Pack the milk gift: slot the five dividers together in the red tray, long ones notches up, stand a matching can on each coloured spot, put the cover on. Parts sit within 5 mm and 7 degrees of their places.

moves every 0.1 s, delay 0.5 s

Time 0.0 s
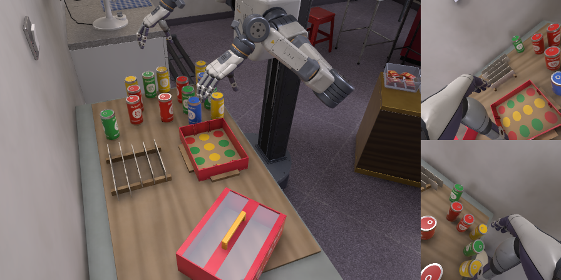C541 R447641555500600500406500466096t515488623i521606624m504606625r487607622l472604602e450602644 L506641466500600500594500534096t515512623i521394624m504394625r487393622l472396602e596640468

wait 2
Li501500500r500511501l500502501
Li502500500m501500500r500542494l502524507
Lm502500500r502564467l506554496
Li502500500r503552448l507562468
Lr502524454l504539454
Lr501504475l502513462
Ll500499483
Lt500499500i500501500m500501500r500500496l501500495
Lt500488501i500515501m500512500l501500498
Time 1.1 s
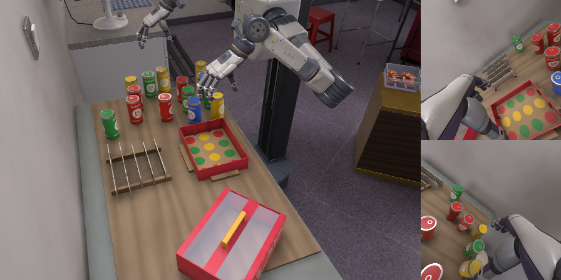C541 R447641555500600500406500466096t515488623i521606624m504606625r487607622l472604602e450602644 L506641466500600500594500534096t515512623i523395624m505394625r488448604l476435606e596640468

L500499500
Lt500486501i500513500m500512500l500500499
Lt500487500i500511500m500512500
Lt500487500i500512500m500512500
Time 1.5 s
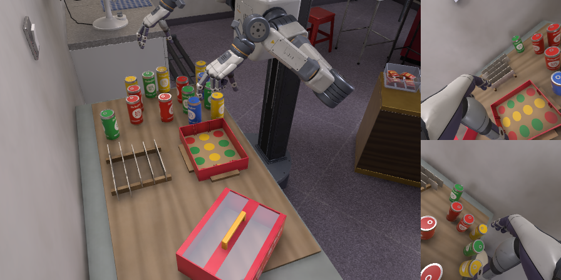C541 R447641555500600500406500466096t515488623i521606624m504606625r487607622l472604602e450602644 L506641466500600500594500534096t515512623i524395624m506394625r490460568l478461561e596640468

Lt500487500i500512500m500512500
Lt500488500i500512500m500512500
Lt500490500i500512500m501512500
L500500499t500491500i500512500m501512500
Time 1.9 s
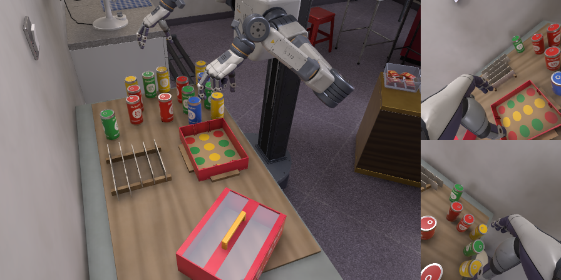C541 R447641555500600500406500466096t515488623i521606624m504606625r487607622l472604602e450602644 L506640466500600500594500534075t515498624i524411625m506407625r490460566l479461560e596640468

L499500497501500501500t500491500i500511500m500512500
L497501493t500490500i500506500m500511500
L496502489502500502500t500491500i500504500m500506500e497506500
L495503485503499503500t500496500i500502500m500504500e495509500
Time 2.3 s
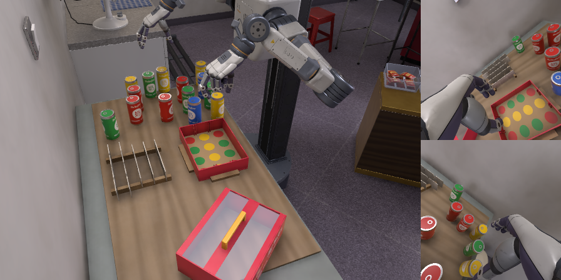C541 R447641555500600500406500466096t515488623i521606624m504606625r487607622l472604602e450602644 L506640466500600500594500534044t515483624i524426625m506422625r490460566l479461560e596640468

L493503482504499504500i500501500m500501500e494510500
L491505478504500504500t500497499i499503499m500503499e492510500
L489507475504500505500t500498500i500501500m500501500e492514501
L487510472504500506500e490516501
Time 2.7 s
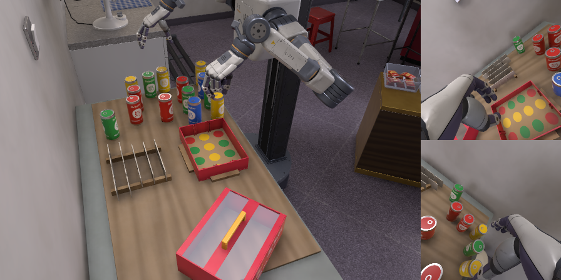C541 R447641555500600500406500466096t515488623i521606624m504606625r487607622l472604602e450602644 L505641465499600501594501534020t515472625i524438626m506437626r490460566l479461560e596640468

L484512470504500506500i500499500m500499500e486516500
L482515469504500506500e484516500
L479517469504500506500e480516500
L475520470504501506500e476513499
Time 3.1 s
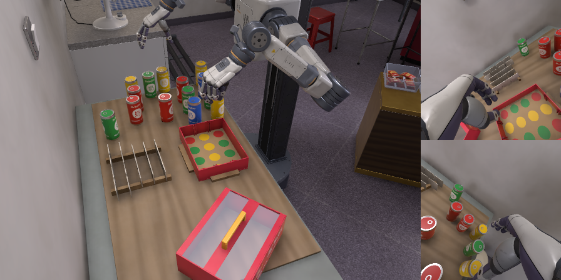C541 R447641555500600500406500466096t515488623i521606624m504606625r487607622l472604602e450602644 L502642457494600507594504534013t515468624i523440625m506440625r490460566l479461560e593645468

L472521471503502505500e473512499
L468523473501502505500e470512500
L464524475500502505500e467509500
L461524478499503504500e465504500
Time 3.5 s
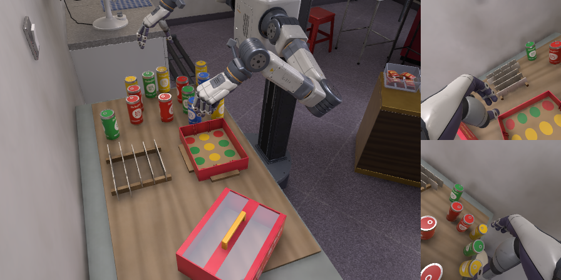C541 R447641555500600500406500466096t515488623i521606624m504606625r487607622l472604602e450602644 L495648445485598513593509535013t515467625i523440625m506439625r490460566l479461560e586651468

L459522480498504503500e463500500
L458520483496504502500e462496500
L457516486494504501500e462492501
L457512487492504500500e463487502
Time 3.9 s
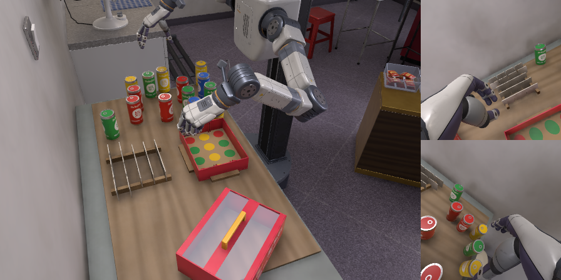C541 R447641555500600500406500466096t515488623i521606624m504606625r487607622l472604602e450602644 L482656434479596518594515532013t515467625i523439625m506439625r490460566l479461560e574655468

L459507488490504500500e462484502
L462502488489503499500e464482504
L462499494490502498500e464479504
L460499506495500496500e464478507
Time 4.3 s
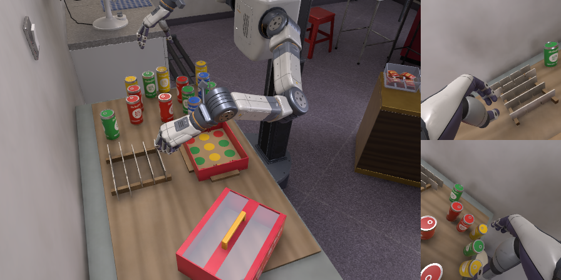C541 R447641555500600500406500466096t515488623i521606624m504606625r487607622l472604602e450602644 L465665426477596516595519526013t515467625i523439625m506439625r490460566l479461560e558654468

L459500517500497495500e465479509
L461497521502496494500e466479513
L466493519502495495500e469477512
L472488515500494495500e473477512
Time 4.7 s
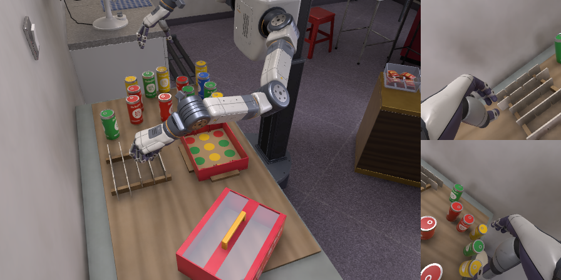C541 R447641555500600500406500466096t515488623i521606624m504606625r487607622l472604602e450602644 L449668421479598505596520518013t515467625i523439625m506439625r490460566l479461560e542646469

L477485512499494496500e477479512
L481484509498495497500e479480511
L484484506497495498500e484483510
L488484504497496498500e487484508
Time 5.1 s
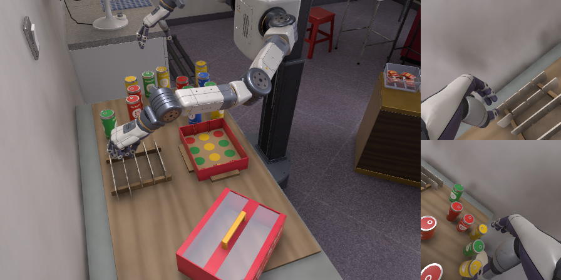C541 R447641555500600500406500466096t515488623i521606624m504606625r487607622l472604602e450602644 L433667427486599504597513521013t515467625i523439625m506439625r490460566l479461560e528637474

L491486503498497499500e490486508
L494490501498497499500e493489506
L496493500
L498496500499499500500
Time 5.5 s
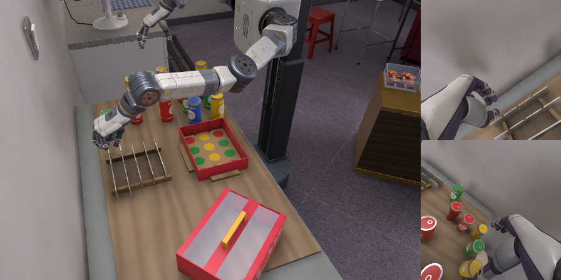C541 R447641555500600500406500466096t515488623i521606624m504606625r487607622l472604602e450602644 L424661431491600501595508529013t515467625i523439625m506439625r490460566l479461560e519629479

hold
hold
hold
hold
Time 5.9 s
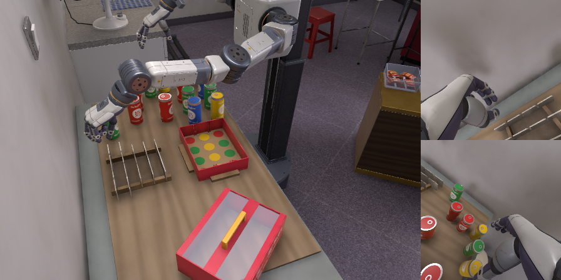C541 R447641555500600500406500466096t515488623i521606624m504606625r487607622l472604602e450602644 L421656432493600498594508533013t515467625i523439625m506439625r490460566l479461560e516624482

L500511500
L500523500
L500536500
L500544500
